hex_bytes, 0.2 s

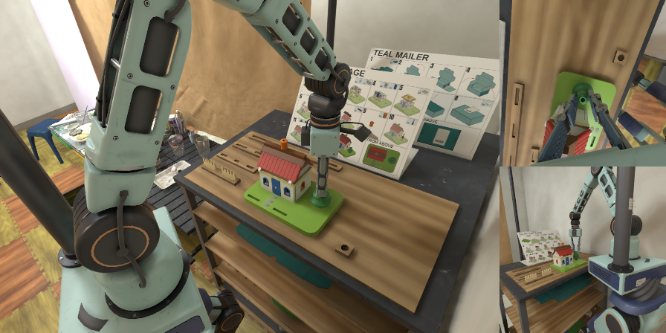R 131 492 538, 0 100 0, -20 0 -98, 26. Base. Camera 598, -7 61 79, 99 11 0

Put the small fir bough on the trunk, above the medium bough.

800800800800800800B8D800800800
